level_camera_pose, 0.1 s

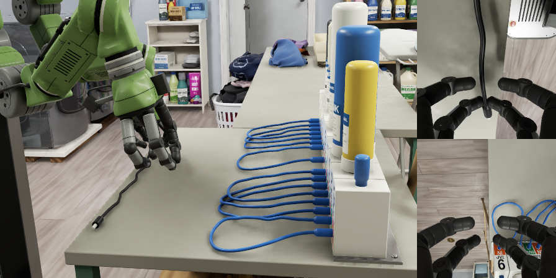R -86 286 814, 29 96 -5, 17 0 99, 26, tips 18 -21 130, 18 21 130, -18 16 147, -18 -17 146. L -164 434 1374, 5 96 27, -98 0 20, 26, tips 18 21 131, 18 -21 131, -18 -10 144, -18 8 144. Base. Camera 463, -1 29 96, 100 4 0
R479571453529596495517500599026t500500500i500500500m500500500r500500500 L459609593505596527402500520026t500500500i500500500m500500500r500500500 B500500500

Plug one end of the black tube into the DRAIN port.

Rt500501500i500500501r500501499 L465599591509596526406500534026m500518491r500482489
